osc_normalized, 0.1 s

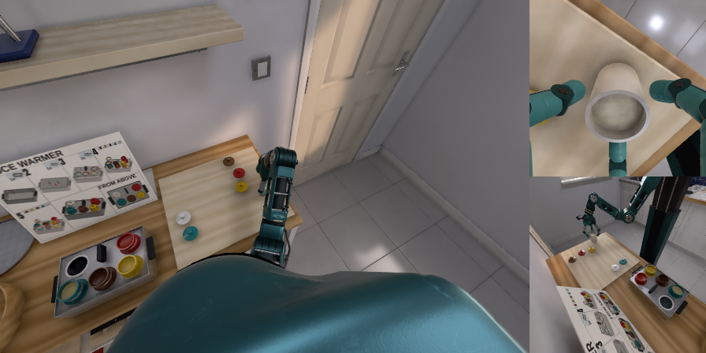R 467 -240 942, 0 0 -100, -100 -5 0, 67, tips 0 -42 152, 36 21 152, -36 21 152. Base. Camera 95 -32 1606, 52 -26 -82, -45 -89 0

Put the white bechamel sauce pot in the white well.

[0.000, 0.000, 0.000, 0.000, 0.000, 0.000, 0.09, 0.000, 0.000, 0.000, 0.000, 0.000, 0.000, 0.000, 0.000, 0.000, 0.000, 0.000, 0.000]
